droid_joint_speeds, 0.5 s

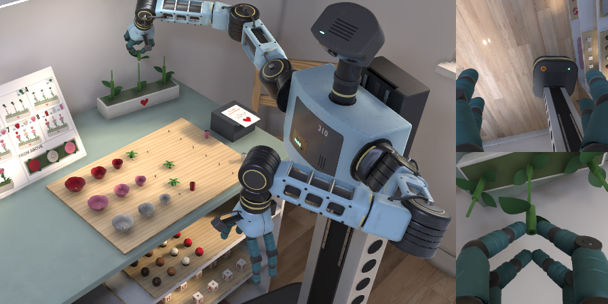R joints 56 107 -60 71 -107 77 156, 263 -804 1035, -5 -49 -87, 99 -10 0, 9, tips 19 -13 131, 19 12 131, -19 7 131, -19 -7 130. L joints 125 53 -106 103 -67 98 -42, 447 232 1110, 0 0 -100, 0 -100 0, 112, tips 19 66 131, 19 -66 131, -19 -66 131, -19 66 131. Torso joints 690. Base. Camera 960 917 2012, -43 -67 -61, -87 49 8

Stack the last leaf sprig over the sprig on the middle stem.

[-0.01, -0.02, -0.01, -0.04, 0.00, -0.02, 0.01, 1.00, 0.000, 0.000, 0.000, 0.000, 0.000, 0.000, 0.000, 0.000, 0.000, 0.000, 0.000, 0.000, 0.00, 0.00, 0.00, 0.00, 0.00, 0.00, 0.00, 0.00, 0.000, 0.000, 0.000, 0.000, 0.000, 0.000, 0.000, 0.000, 0.000, 0.000, 0.000, 0.000, 0.000, 0.000, 0.000, 0.000]
